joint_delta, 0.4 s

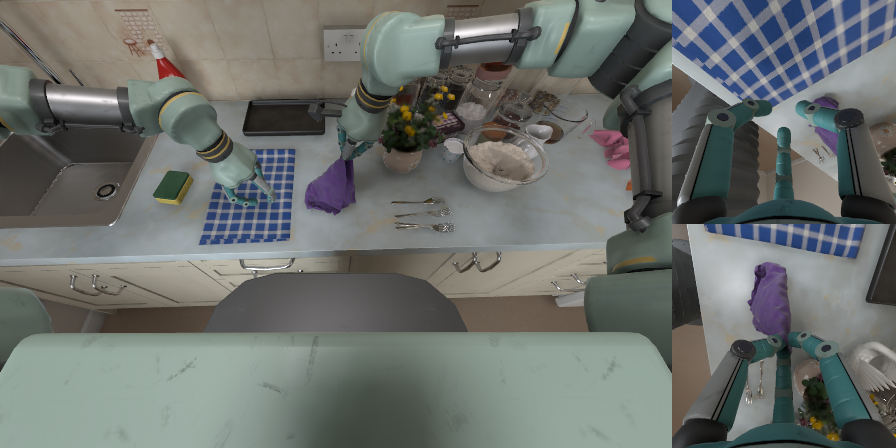R joints 103 24 -104 105 113 -76 123, 507 -26 1082, 16 23 -96, 92 -38 6, 0, tips 0 -3 146, 6 8 148, -6 3 149. L joints 102 47 -117 117 -104 65 48, 446 176 1011, 4 -26 -96, 100 0 4, 33, tips 0 24 147, 21 -12 147, -21 -12 146. Torso joints 466. Base. Head 0 60. Camera 94 1 1485, 50 0 -87, 0 -100 0

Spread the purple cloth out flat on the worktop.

R457561502525424527441556t500532474i461473457m542477455 L496448503514470518571499t500500500i500500500m500500500 B500500500
